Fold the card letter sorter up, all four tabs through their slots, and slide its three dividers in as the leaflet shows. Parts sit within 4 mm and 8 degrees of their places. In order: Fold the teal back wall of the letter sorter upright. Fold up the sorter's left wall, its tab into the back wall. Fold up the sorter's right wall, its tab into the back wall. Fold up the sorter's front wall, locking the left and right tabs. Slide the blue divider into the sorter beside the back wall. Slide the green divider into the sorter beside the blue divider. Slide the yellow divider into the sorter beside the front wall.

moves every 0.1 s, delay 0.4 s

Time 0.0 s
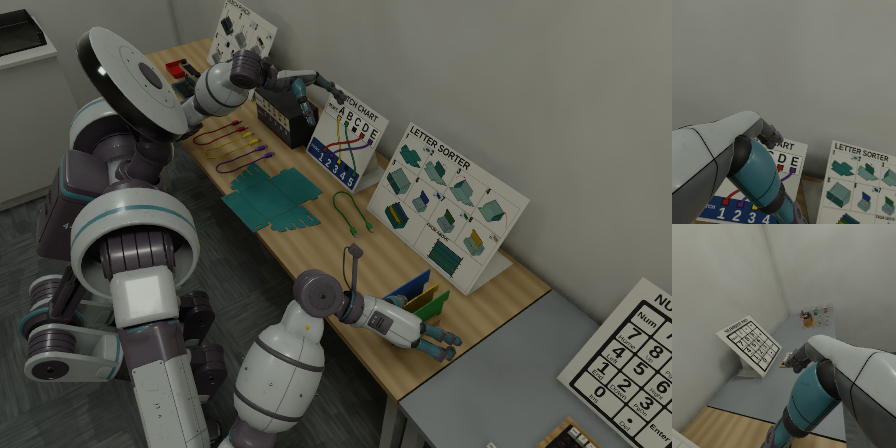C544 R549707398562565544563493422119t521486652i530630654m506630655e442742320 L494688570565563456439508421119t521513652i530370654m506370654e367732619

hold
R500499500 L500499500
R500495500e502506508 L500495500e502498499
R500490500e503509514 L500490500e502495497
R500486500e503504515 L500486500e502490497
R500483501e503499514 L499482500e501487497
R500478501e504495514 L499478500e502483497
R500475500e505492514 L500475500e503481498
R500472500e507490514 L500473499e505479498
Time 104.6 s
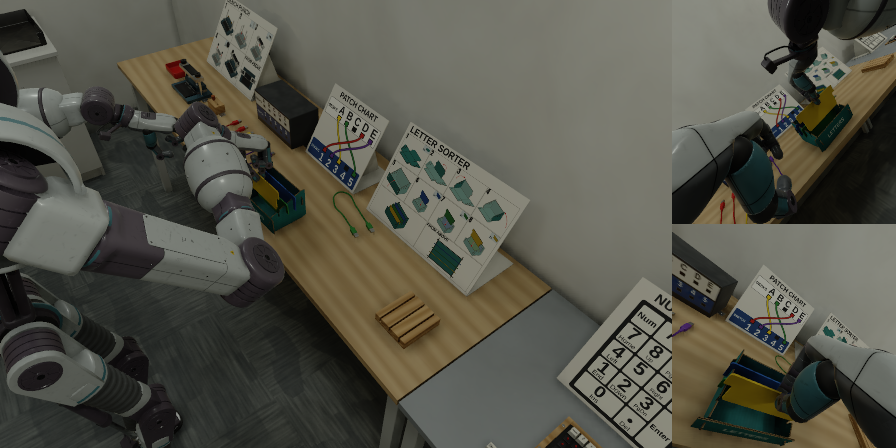C544 R448720531517598495590487542000t522547653i526564655m509556579e457693418 L384717554530595508408531476016t524468633i525416635m509446593e235672511

hold
hold
hold
hold
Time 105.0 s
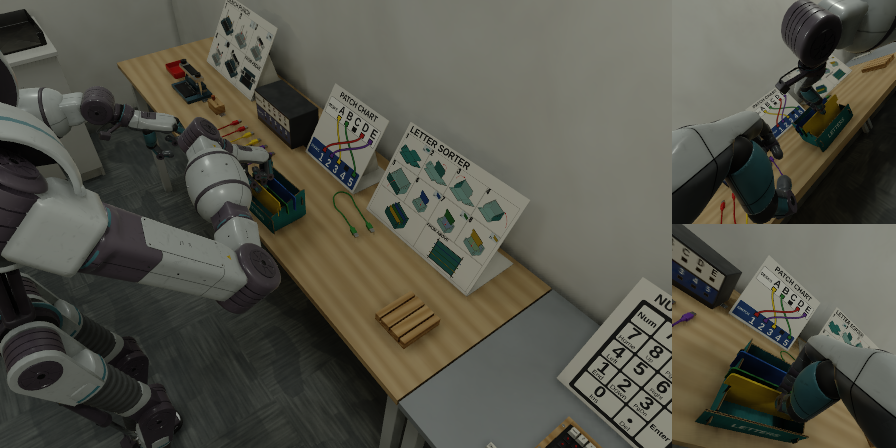C544 R448729531518598494590486542000t522547653i526564655m509556579e455695416 L384717554530595508408531476016t524468633i525416635m509446593e235672511

R501502498503500502500
R502504497507500504500
R501505498
R500505499
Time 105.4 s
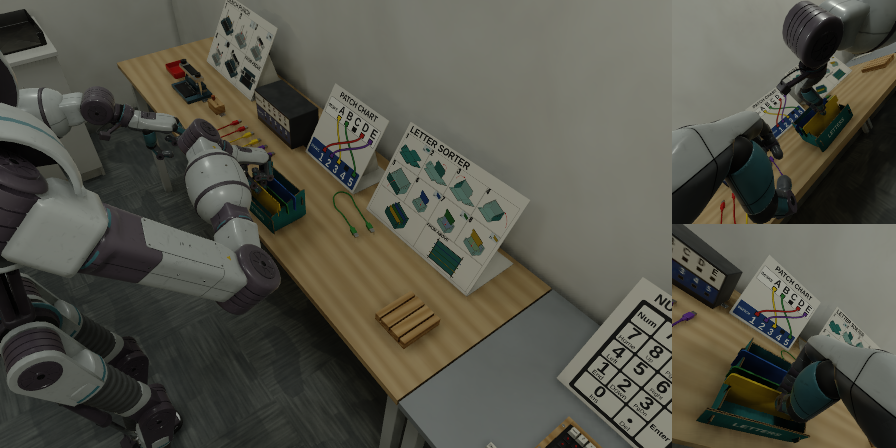C544 R448730531518598495590486542000t522547653i526564655m509556579e455696416 L384717554530595508408531476016t524468633i525416635m509446593e235672511

R500506500
R500507500
R499505500501500499500
R498504499502500498500
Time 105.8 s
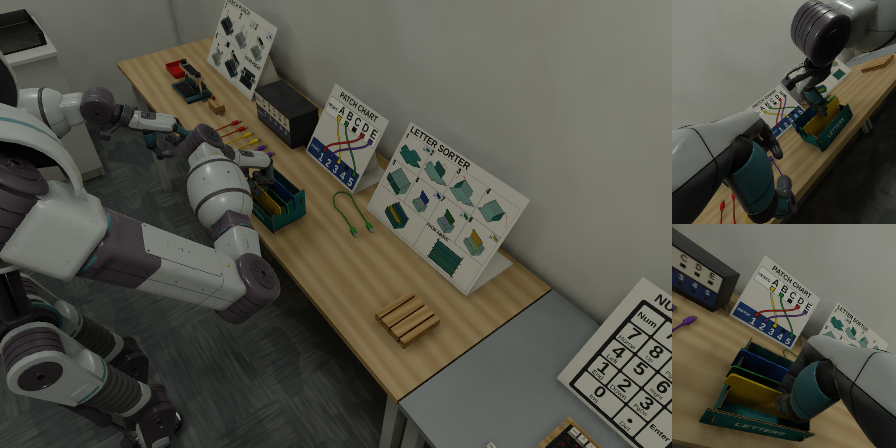C544 R448732530514599501590487541000t522547653i526564655m509556579e455697411 L384717554530595508408531476016t524468633i525416635m509446593e235672511

R498504499503500497500
R499503499503500496500
R499504499502500497500
R499504500
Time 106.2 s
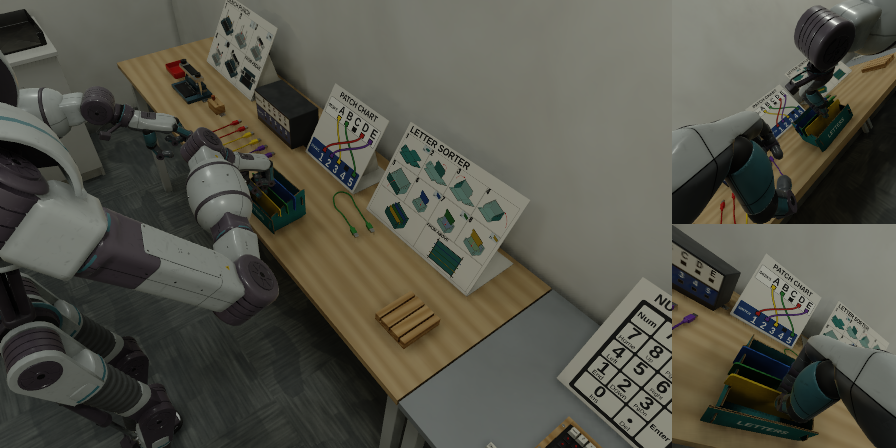C544 R448734530515599502590486541000t522547653i526564655m509556579e455698410 L384717554530595508408531476016t524468633i525416635m509446593e235672511

R500504500
R501504500
R501503500
hold
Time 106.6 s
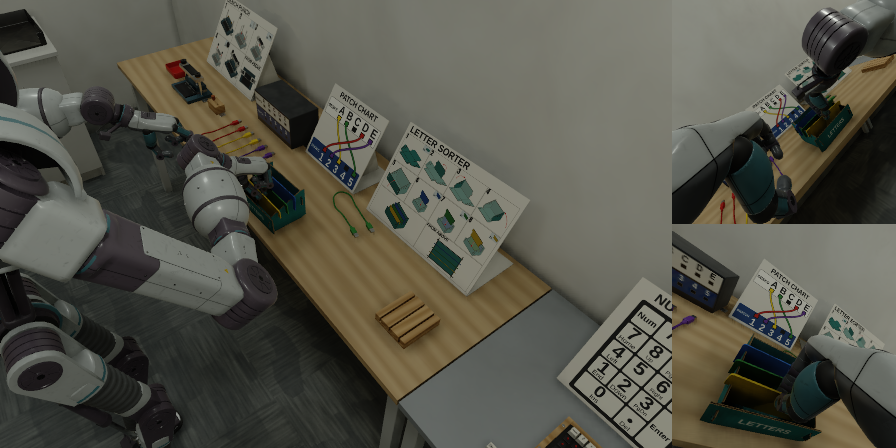C544 R448736530519598505589480541000t522547653i526564655m509556579e454699409 L384717554530595508408531476016t524468633i525416635m509446593e235672511

R500500500
hold
hold
hold
hold
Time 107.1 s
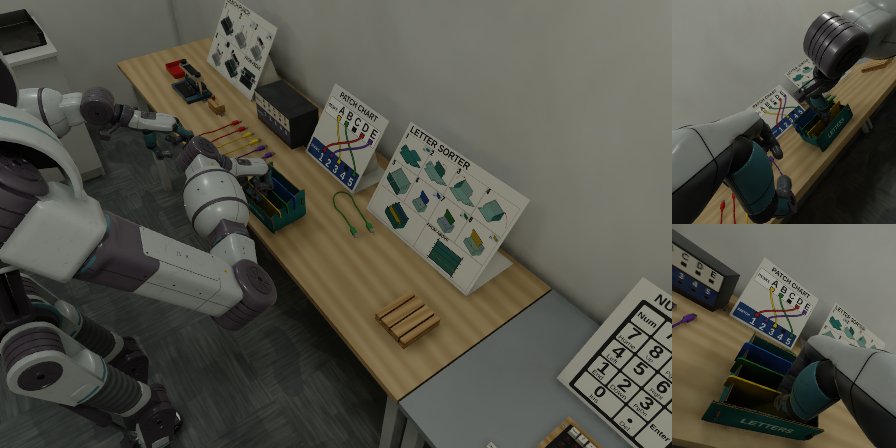C544 R448737530520598505589480541000t522547653i526564655m509556579e454700409 L384717554530595508408531476016t524468633i525416635m509446593e235672511

hold
Rt501497499i500499500
Rt502498499
Rt502498499
Rt502496499i500501500
Rt502495500
Rt501492501
Rt500490501
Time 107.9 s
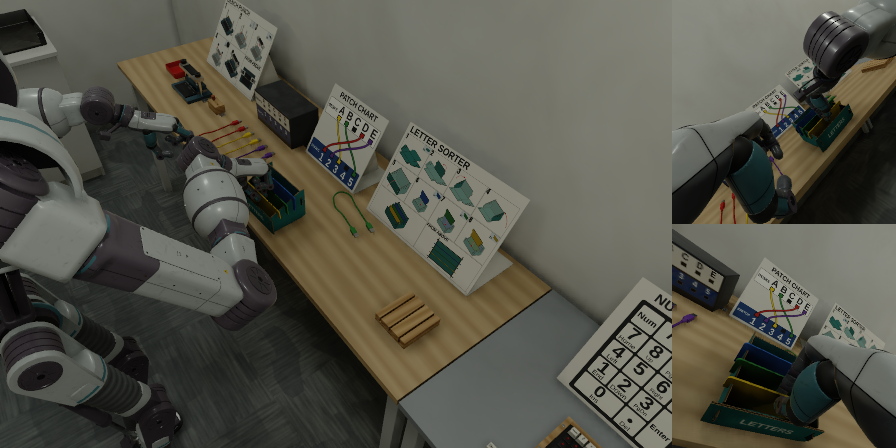C544 R448737530520598505589480541000t522543652i526563655m509556579e454700408 L384717554530595508408531476016t524468633i525416635m509446593e235672511

Rt498495501
Rt497500500
Rt498504500
hold
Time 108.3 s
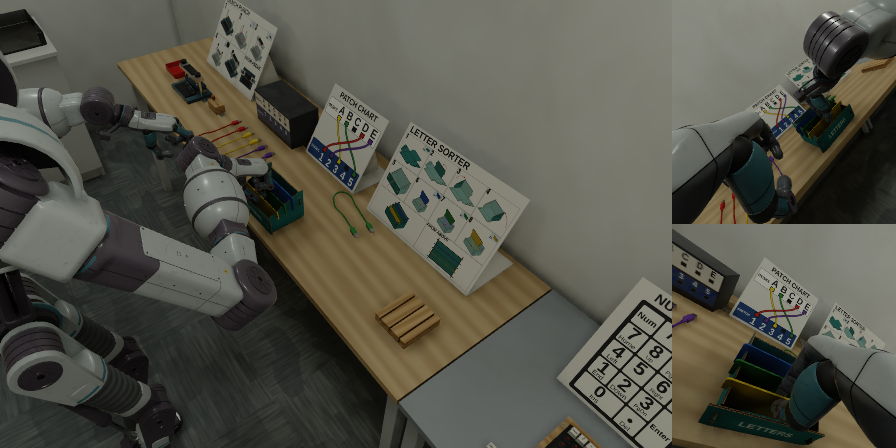C544 R448737530520598505589480541002t524536653i526560654m509556579e454700408 L384717554530595508408531476016t524468633i525416635m509446593e235672511

hold
R500492500
R500485500
R500482500
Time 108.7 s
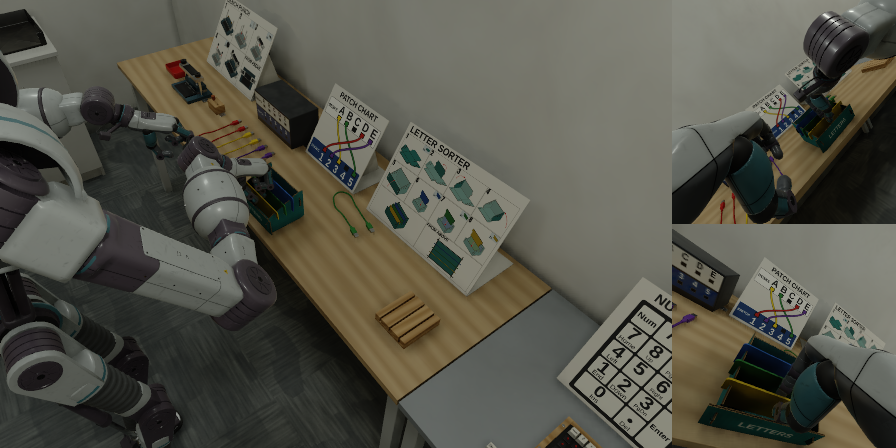C544 R448737530520598505589480541003t521535653i526560654m509556579e454700408 L384717554530595508408531476016t524468633i525416635m509446593e235672511

R500485500
R500491501
hold
hold
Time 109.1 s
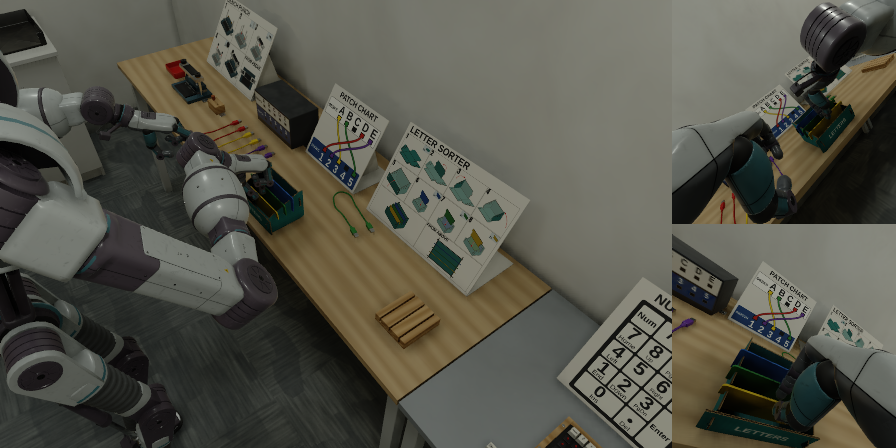C544 R448733530520598505589480541002t521536653i526560654m509556579e454699409 L384717554530595508408531476016t524468633i525416635m509446593e235672511

hold
R502486493500497500500t500509500i498511501m500499510
R505475484500494500500t500506500i497516501e519491484
R510480470501489501500t500500501i498515500m500500508e527489464
R513494458500485501500t500493500i498513500m500500506e530489443
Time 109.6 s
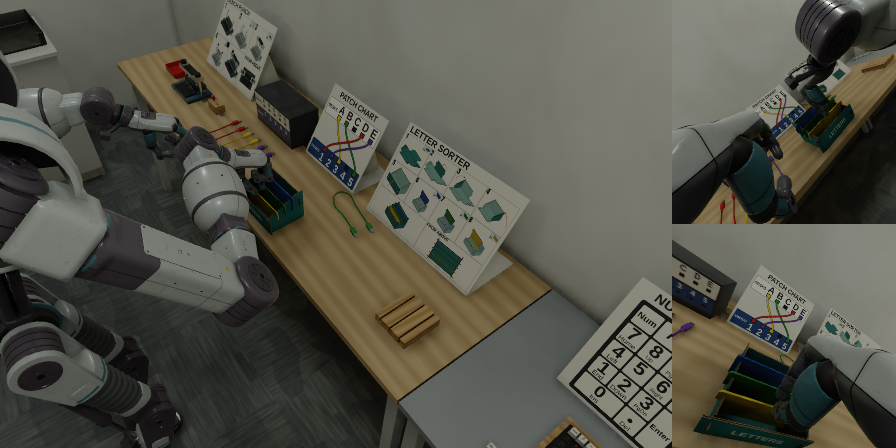C544 R448730530519598505589480541002t521536653i526560654m509556579e455698410 L384717554530595508408531476016t524468633i525416635m509446593e235672511

R515501451500483502500t500490500i499511500e531486432
R516502451500482502500t500489500i498511500e529481428
R515503451500482502500t500489500i499511500e526476427
R515502452500482502500t500489500i499511500e524470427
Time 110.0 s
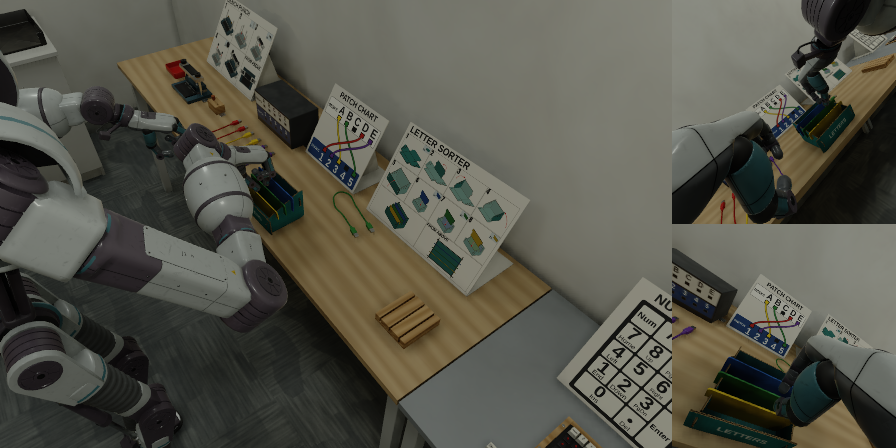C544 R450723524519598507585480549003t521541653i524574655m509555588e461695402 L384717554530595508408531476016t524468633i525416635m509446593e235672511

R515502452500482502500t500490500i499510500e521464427
R516502452500482502500t500493500e517460428
R516501452501482503500e513455431
R515502454501483503500e509454437
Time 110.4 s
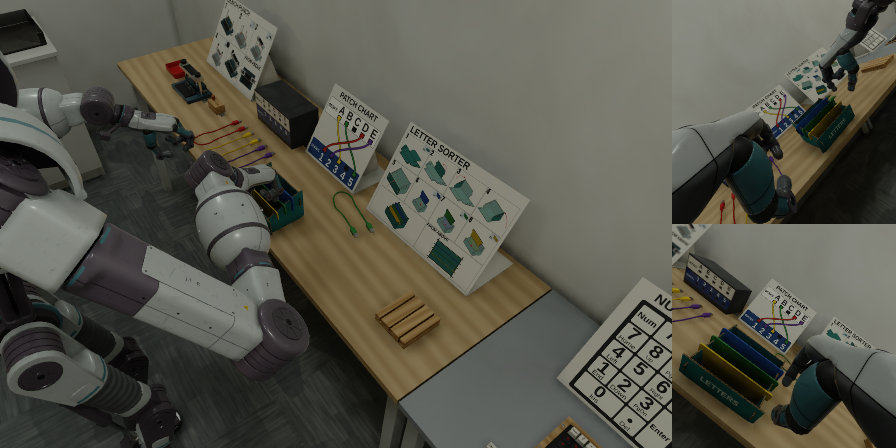C544 R456723503516598512570481569023t521528653i522589655m509555593e474688372 L384717554530595508408531476016t524468633i525416635m509446593e235672511

R512501463500486502500e505460451
R509501473500490502500e502469466
R505501486e501482482
R501501495500498501500e501494494
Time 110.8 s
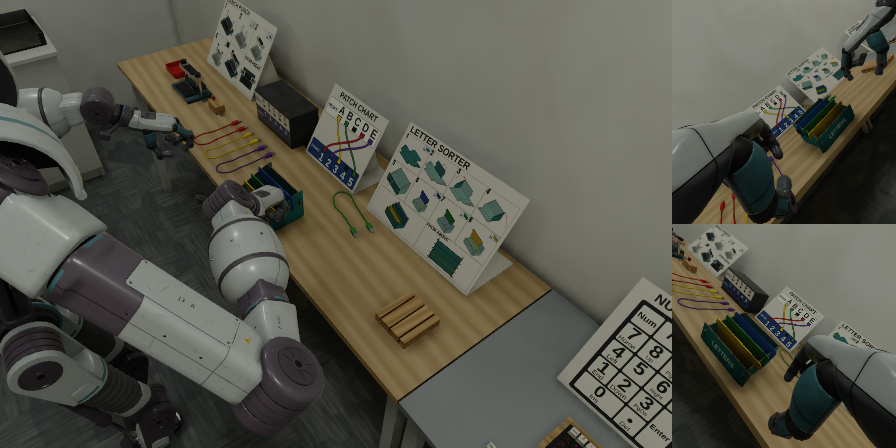C544 R461724485512598514552482584037t521519653i521598655m509555593e481671342 L384717554530595508408531476016t524468633i525416635m509446593e235672511

hold
hold
hold
hold
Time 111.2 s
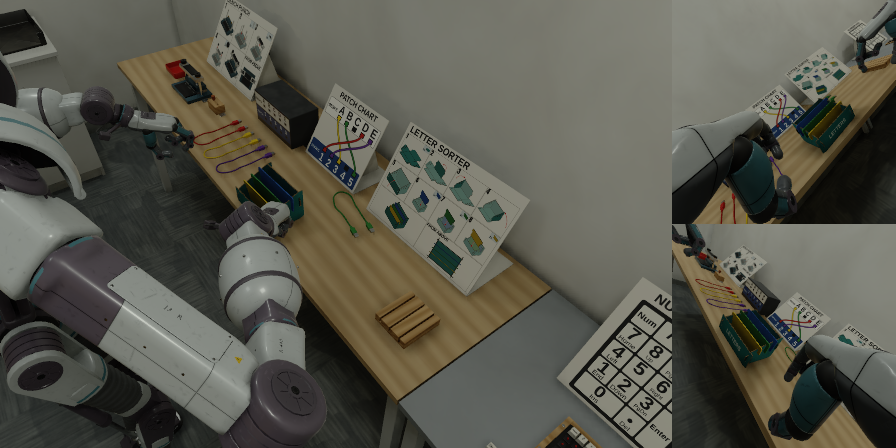C544 R466724471507598516536482592038t521518653i521598655m509555593e482658327 L384717554530595508408531476016t524468633i525416635m509446593e235672511

R500501500
hold
hold
hold
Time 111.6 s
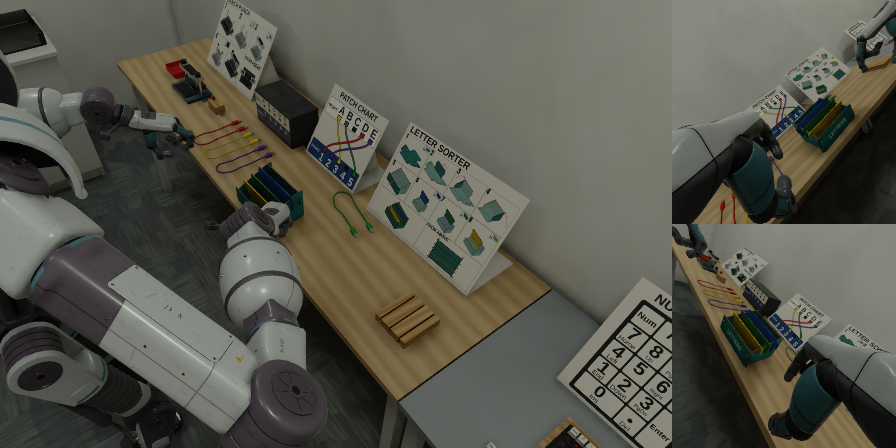C544 R466724470506598517535482592038t521518653i521598655m509555593e482658327 L384717554530595508408531476016t524468633i525416635m509446593e235672511

hold
hold
hold
hold
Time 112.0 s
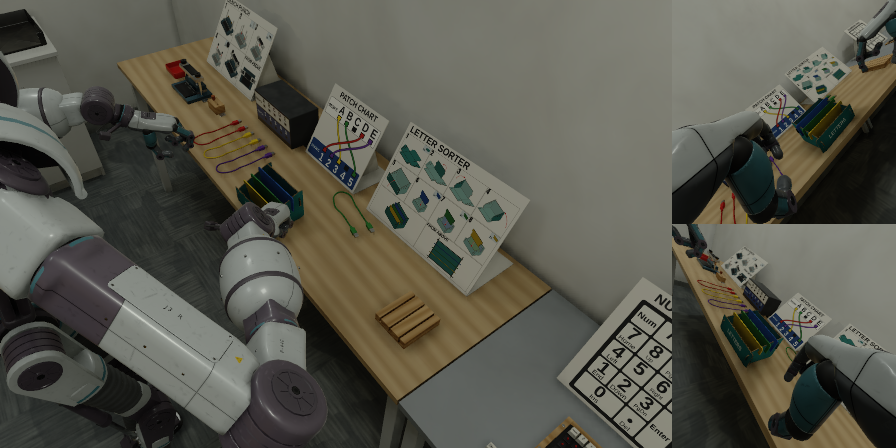C544 R466724470506598517535482592038t521518653i521598655m509555593e482658327 L384717554530595508408531476016t524468633i525416635m509446593e235672511

hold
hold
hold
hold
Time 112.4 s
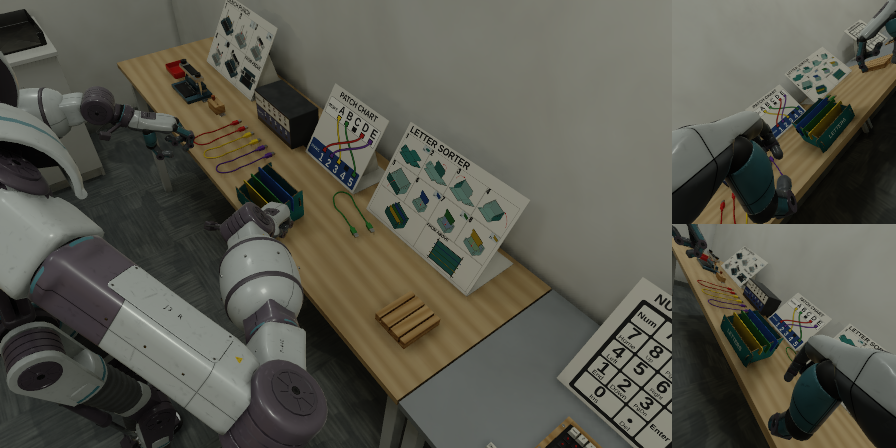C544 R466724470506598517535482592038t521518653i521598655m509555593e482658327 L384717554530595508408531476016t524468633i525416635m509446593e235672511

done
